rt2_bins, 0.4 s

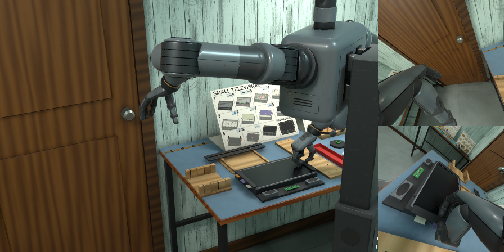R 233 -350 38, -3 -7 -100, 67 73 -8, 5, tips 16 30 109, 25 57 109, 6 45 64, -14 43 57. L 529 199 386, 0 1 -100, -100 0 0, 96, tips 17 13 122, 29 -106 123, 6 -107 125, -18 -107 121. Base. Camera -432 1310 968, 56 -73 -39, -81 -59 -5

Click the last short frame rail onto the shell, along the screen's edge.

0 129 128 127 128 128 128 224 128 125 128 129 133 128 128 128 128 128 128 128 128 128 128 128 128 128 0 128 128 128 128 128 128 128 128 128 128 128 128 128 128 128
